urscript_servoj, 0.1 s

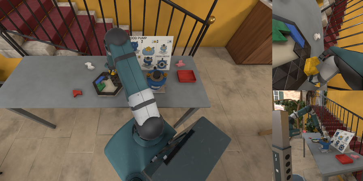R joints 17 52 100 -15 -35, 654 -183 87, 8 -38 -92, 98 18 1, 40, tips 16 10 124, 16 84 125, 6 45 63. Torso joints 715. Base. Head -41 57. Camera -8 127 853, 40 -36 -84, -66 -75 0
servoj([0.2880, 0.9036, 1.7497, -0.2622, -0.6069])
rq_move(150)
set_thumb([0.016, 0.010, 0.124])
set_index([0.016, 0.084, 0.125])
set_middle([0.006, 0.045, 0.063])
set_torso([0.715])
set_base([0.000, 0.000, 0.0000])
set_head([-0.7237, 1.0009])

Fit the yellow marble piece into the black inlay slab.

servoj([0.2485, 0.8284, 1.9282, -0.3616, -0.6153])
rq_move(190)
set_thumb([0.016, 0.024, 0.123])
set_index([0.016, 0.071, 0.124])
set_middle([0.006, 0.045, 0.062])
set_base([0.000, 0.000, 0.0001])
set_head([-0.7207, 1.0012])
